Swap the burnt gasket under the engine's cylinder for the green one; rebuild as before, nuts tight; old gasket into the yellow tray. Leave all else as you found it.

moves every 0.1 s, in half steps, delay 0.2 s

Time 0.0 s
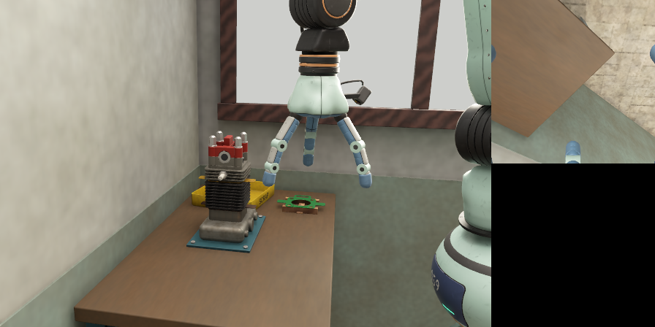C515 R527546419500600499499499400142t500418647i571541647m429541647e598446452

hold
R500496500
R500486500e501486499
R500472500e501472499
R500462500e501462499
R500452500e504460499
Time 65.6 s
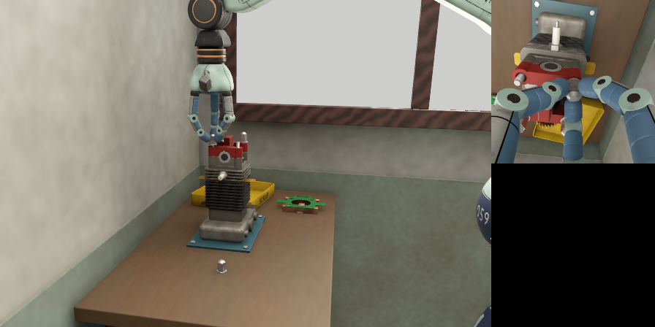C515 R481545486500600500416500555010t500488647i512507647m489507647e561454465

R500500500500498500500i485491490m517490489
R500498500500486500500i485492491
R500498500500466500500m516491490
R500498500500432500500
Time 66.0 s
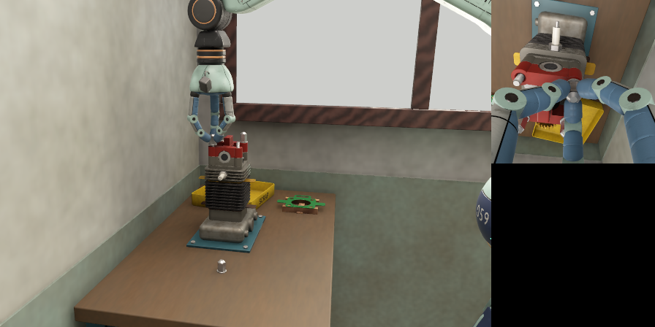C515 R481545486500600500414500551008t500488646i511506646m490506646e561454465

R500498500499404499500
R500498500499390499500
R500498500499386499500
R500498500497388500500
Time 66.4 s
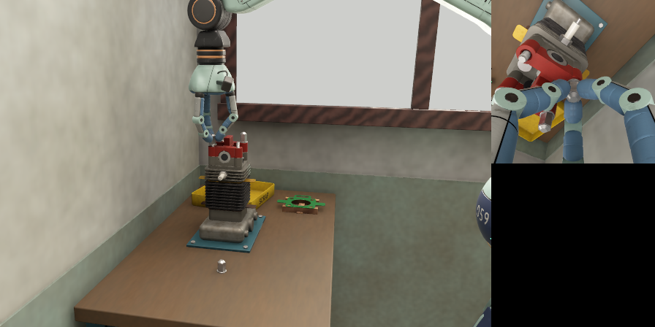C515 R481545486500600500401500487008t500488646i511506646m490506646e561454465

R499498499497388500500
R500498500500388500500
R501500499500386500500
R501500499499386499500
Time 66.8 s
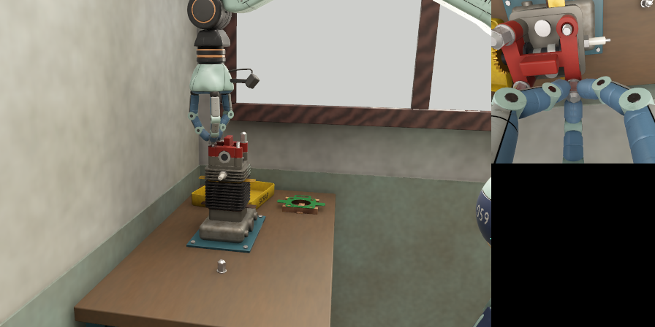C515 R481544486500600500444500417008t500489646i511506646m490506646e561454465

R500500500499386499500
R500500500500388500500
R501498499500388500500
R501496499499388499500
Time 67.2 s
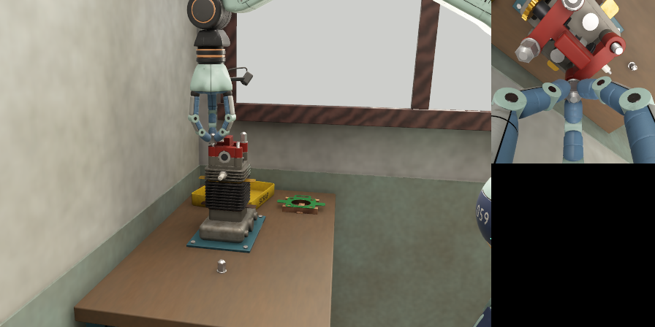C515 R481545486500600500528500404008t500489646i511506646m490506646e561454465

R500494500499396499500
R500496500500434500500
R500498500500478500500
R500500500
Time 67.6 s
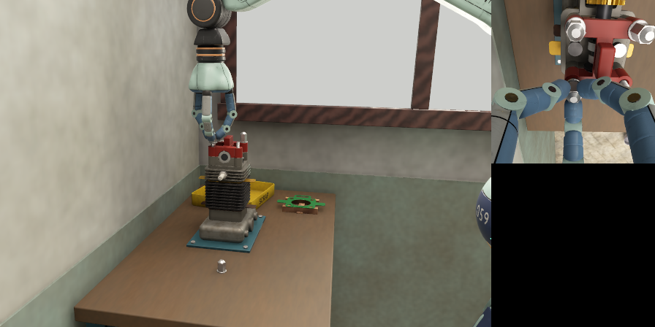C515 R481544486500600500583500444008t500489646i511506646m490506646e561454465

R500500500500500500500
hold
hold
R500492500
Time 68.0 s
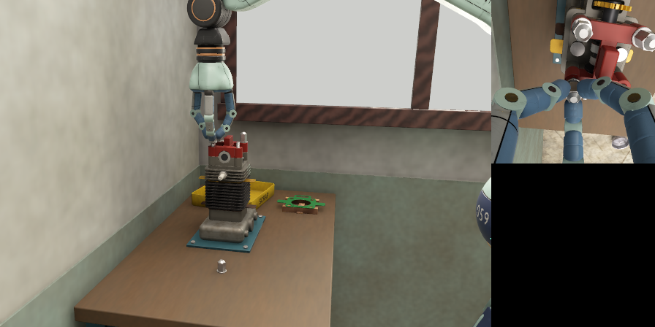C515 R481544486500600500584500446008t500489646i511506646m490506646e561454465

R500484500
R501474501
R501466499500502500500t500508496i490494495m512494494
R498466486500510500500
